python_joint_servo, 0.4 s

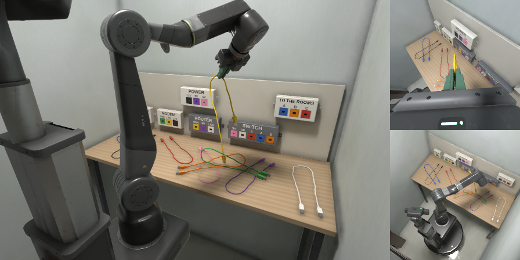R joints 31 11 63 46 99 -76, 471 -118 415, 40 58 -71, 82 -57 0, 4. Torso joints 371. Base. Camera -345 -433 555, 81 43 -39, 46 -89 -2
arm.servo_j([0.544, 0.185, 1.096, 0.799, 1.735, -1.323])
arm.gripper.move(0.004)
torso.move(0.371)
base.move(0.000, 0.000, 0.000)

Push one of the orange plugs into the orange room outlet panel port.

arm.servo_j([0.552, 0.189, 1.074, 0.805, 1.754, -1.314])
arm.gripper.move(0.000)
